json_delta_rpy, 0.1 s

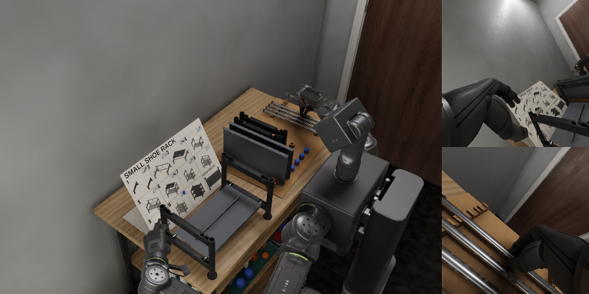R 518 -694 29, 7 7 -100, 4 -100 -7, 7, tips 12 30 105, 18 50 105, 3 50 105, -8 34 55, -18 33 50. L 391 425 334, 27 -63 -72, -65 43 -62, 41, tips 7 -5 104, 18 -58 106, 3 -59 105, -8 -34 56, -18 -33 50. Base. Camera -205 983 1407, 44 -60 -67, -81 -59 0

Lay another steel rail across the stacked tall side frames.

{"right": {"position": {"x": 0.6, "y": 0.3, "z": 4.1}, "grip": 0.00}}
